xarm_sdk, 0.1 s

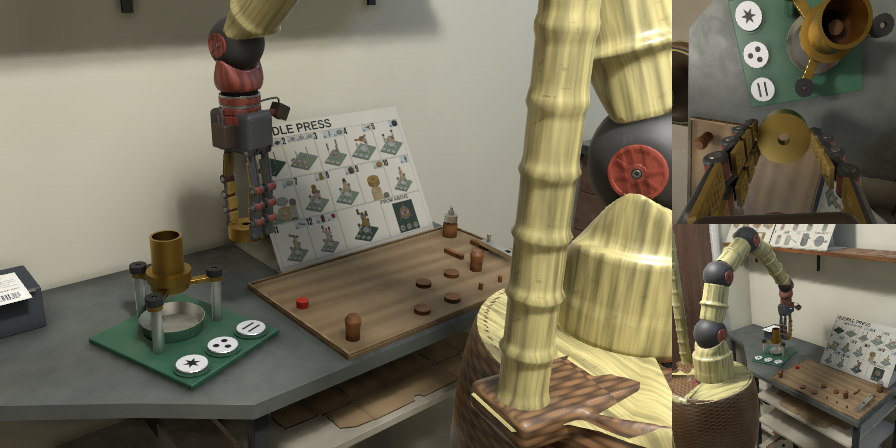R 568 267 987, 0 -2 -100, 91 41 -1, 56. Base. Camera -429 566 1372, 85 -39 -35, -41 -91 1
arm.set_servo_cartesian([568.4, 267.1, 987.3, -179.5, 0.8, 114.5])
arm.set_gripper_position(362)
base.move(0.0, 0.0, 0.0)

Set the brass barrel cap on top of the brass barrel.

arm.set_servo_cartesian([556.0, 316.7, 1016.5, -179.8, 0.4, 137.6])
arm.set_gripper_position(302)
base.move(0.1, -0.1, 0.0)
